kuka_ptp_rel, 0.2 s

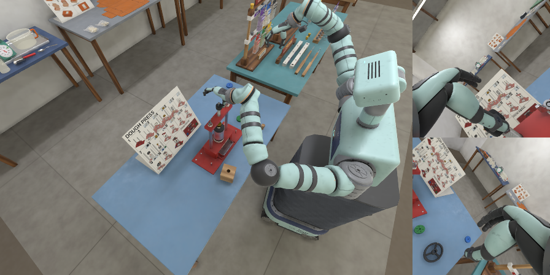R joints 111 90 -54 101 132 -114 75, 498 -309 462, 0 0 -100, 100 5 0, 46, tips 12 10 105, 18 68 105, 3 69 105. L joints 104 49 -62 90 73 -80 81, 669 55 374, 40 -9 -91, -89 19 -41, 81, tips 20 10 103, 18 -89 104, 3 -89 105. Torso joints 176. Base. Camera 425 639 1019, 25 -49 -83, -92 -40 -5

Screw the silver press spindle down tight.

R: PTP_REL {A1 -0.11, A2 -0.10, A3 -0.01, A4 -0.22, A5 -0.12, A6 0.08, A7 -0.19}
R: GRIP(46.0)
L: PTP_REL {A1 -0.97, A2 0.86, A3 0.24, A4 -1.48, A5 -0.44, A6 2.34, A7 -2.73}
L: SET_thumb({thumb_x -0.9, thumb_y 1.2, thumb_z -0.3})
